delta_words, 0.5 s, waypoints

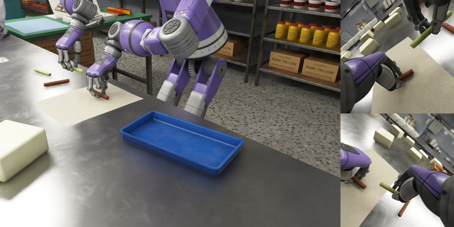R -366 378 1117, -1 100 -1, -57 -1 -82, 9, tips 15 34 125, 24 57 125, 6 58 125, -10 43 56. L -256 448 1037, 0 100 -1, 69 1 72, 14, tips 15 -30 124, 24 -59 125, 6 -59 125, -10 -43 56. Base. Camera 466, 0 46 89, 100 0 0

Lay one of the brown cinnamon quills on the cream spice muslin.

R close 9t502513496i499493497m500494498r500500500 L right 0 open 4t500500500i500496500m500496500r500501505
